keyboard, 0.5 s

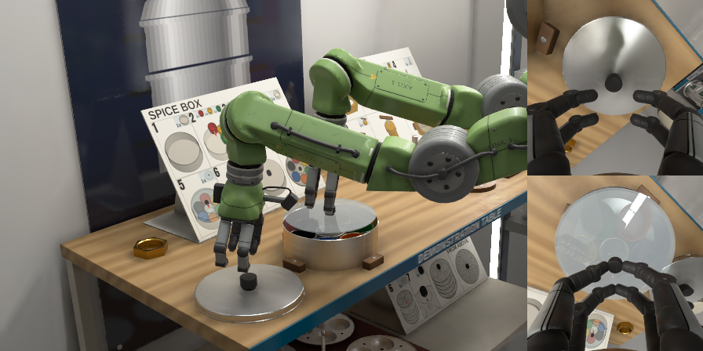R 83 464 1208, -14 99 3, -20 0 -98, 15, tips 18 -15 146, 18 16 146, -18 5 142, -18 -5 142. L -71 497 1043, -14 99 3, -19 1 -98, 44, tips 19 30 131, 18 -30 130, -18 -30 130, -18 29 130. Base. Camera 562, -2 31 95, 100 6 0

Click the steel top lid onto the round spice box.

R> a1 f18 w2 x15 L> a4 f43 w4 x14 thumb 0 -10 0 index 0 8 0 middle 0 8 0 ring 0 -8 0
